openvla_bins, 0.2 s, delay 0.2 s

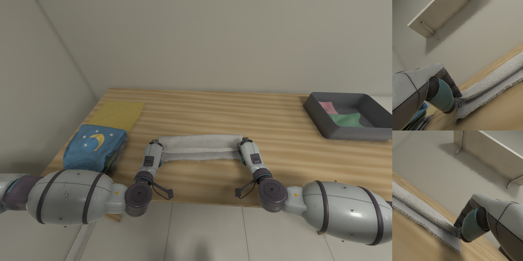R 206 85 691, -2 -6 100, -10 -99 -6, 0, tips 19 46 154, 25 66 155, 6 65 155. L -166 91 684, -3 -6 100, -3 100 6, 0, tips 19 -44 153, 26 -64 155, 6 -63 154. Base. Head 0 49. Camera 1395, 0 -66 -75

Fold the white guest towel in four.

128 128 128 128 128 128 68 128 119 129 129 137 129 128 135 128 128 128 128 128 128 128 66 128 136 129 128 119 128 128 121 128 128 128 128 128 128
